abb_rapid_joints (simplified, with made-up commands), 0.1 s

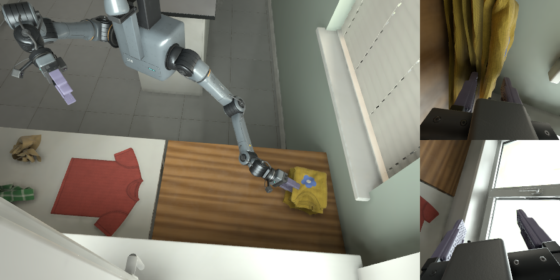R joints 116 8 -58 58 -71 13 -2, 576 121 1416, 33 82 -47, 17 44 88, 93. L joints -18 46 28 66 36 -48 141, 216 945 842, -10 95 -29, -3 29 96, 44. Torso joints 346. Base. Camera 904 759 2093, -49 -21 -84, -46 89 5
T_ROB_R: MoveAbsJ [116.4,7.9,-57.8,57.8,-70.9,13.3,-1.6], v10, fine, tool0;
T_ROB_R: g_MoveTo 92.9;
T_ROB_L: MoveAbsJ [-18.4,46.0,27.7,66.4,35.8,-47.9,140.9], v10, fine, tool0;
T_ROB_L: g_MoveTo 44.0;
Set_torso [346.3];
Set_base [0.0,0.0,0.0];

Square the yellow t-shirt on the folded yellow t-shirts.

T_ROB_R: MoveAbsJ [116.4,7.9,-57.9,57.7,-70.9,13.3,-1.7], v10, fine, tool0;
T_ROB_L: MoveAbsJ [-19.1,45.9,27.1,67.8,36.9,-48.9,140.8], v60, fine, tool0;
